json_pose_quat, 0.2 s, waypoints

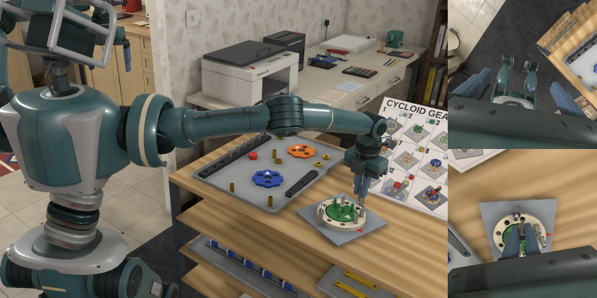R 219 -748 83, 0 0 -100, -63 -78 0, 11. L 351 28 372, 0 0 -100, 0 -100 0, 110. Base. Camera -868 -571 780, 86 17 -47, 19 -98 -1
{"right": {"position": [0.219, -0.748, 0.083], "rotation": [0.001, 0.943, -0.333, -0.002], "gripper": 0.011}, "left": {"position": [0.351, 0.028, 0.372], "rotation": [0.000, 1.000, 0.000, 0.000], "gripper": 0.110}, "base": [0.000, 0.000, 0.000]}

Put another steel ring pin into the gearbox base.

{"right": {"position": [0.219, -0.748, 0.043], "rotation": [0.000, 0.942, -0.335, -0.005], "gripper": 0.000}, "left": {"position": [0.351, 0.028, 0.373]}}
